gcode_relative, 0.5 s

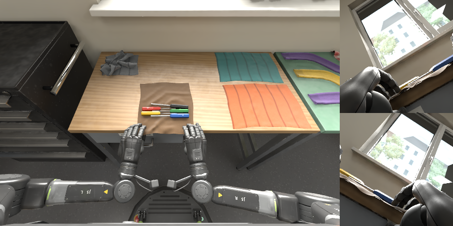R 382 -65 772, 87 15 -47, 48 0 88, 32, tips 15 22 124, 21 69 126, 4 70 126, -12 70 122, -28 90 109. L 383 110 772, 87 -16 -47, -48 1 -88, 29, tips 16 -26 124, 21 -69 125, 4 -71 125, -12 -69 122, -28 -71 109. Base. Head 0 52. Camera 99 0 1336, 56 0 -83, 0 -100 0

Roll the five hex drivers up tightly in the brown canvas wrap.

T1 G91 G1 X-3.1 Y0.8 Z5.9 A0.0 B0.0 C0.0 S15.9
T1 M100 (thumb) 0.2 5.9 0.1
T1 M100 (index) 0.1 -7.1 -0.4
T1 M100 (middle) 0.0 -7.4 0.1
T1 M100 (ring) -0.1 -8.0 -0.6
T2 G91 G1 X-2.7 Y-0.4 Z6.4 A0.0 B0.0 C0.0 S17.7
T2 M100 (thumb) 0.4 -5.0 0.0
T2 M100 (index) 0.0 3.2 0.3
T2 M100 (middle) 0.0 5.0 0.0
T2 M100 (ring) 0.0 6.4 0.1
T2 M100 (little) 0.1 6.5 0.0
